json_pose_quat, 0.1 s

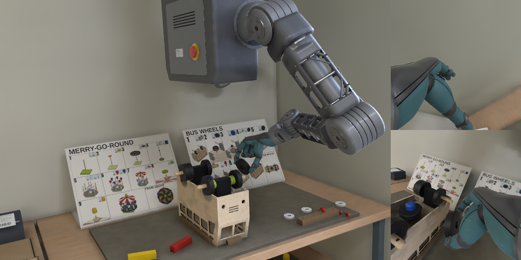R 118 27 204, -43 13 -89, -20 95 23, 35, tips 14 13 124, 15 81 125, 7 45 63, -10 43 56. L 495 190 552, 0 0 -100, -100 0 0, 96, tips 15 12 123, 21 -106 124, 4 -106 125, -13 -107 122. Base. Camera -603 -1075 589, 43 88 -19, 89 -45 -6
{"right": {"position": [0.118, 0.027, 0.204], "rotation": [0.213, 0.126, -0.964, -0.093], "gripper": 0.035, "thumb": [0.014, 0.013, 0.124], "index": [0.015, 0.081, 0.125], "middle": [0.007, 0.045, 0.063], "ring": [-0.010, 0.043, 0.056]}, "left": {"position": [0.495, 0.190, 0.552], "rotation": [0.000, -0.707, 0.707, 0.000], "gripper": 0.096, "thumb": [0.015, 0.012, 0.123], "index": [0.021, -0.106, 0.124], "middle": [0.004, -0.106, 0.125], "ring": [-0.013, -0.107, 0.122]}, "base": [0.000, 0.000, 0.000]}

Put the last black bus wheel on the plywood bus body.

{"right": {"position": [0.113, 0.059, 0.203], "rotation": [0.290, 0.092, -0.948, -0.090], "gripper": 0.020, "thumb": [0.016, 0.038, 0.120], "index": [0.017, 0.056, 0.121]}, "left": {"position": [0.496, 0.190, 0.552]}}
